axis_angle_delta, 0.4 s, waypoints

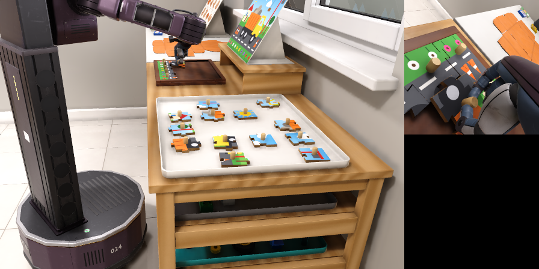R 497 -52 770, -1 4 -100, 38 92 4, 3, tips 16 27 91, 16 48 91, 6 37 54, -8 36 48, -18 35 44. Base. Camera -492 -1240 1161, 63 65 -43, 73 -69 2

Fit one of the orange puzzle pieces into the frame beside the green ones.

position: 0.0 -0.1 0.5; rotation: -0.70 0.57 0.43 0.1; gripper: 0.0; thumb: 0.1 0.4 -0.2; index: 0.0 -0.3 -0.1; middle: 0.0 0.0 0.0; ring: 0.0 0.0 0.0; little: 0.0 0.0 0.0
base: 0.0 0.0 0.0
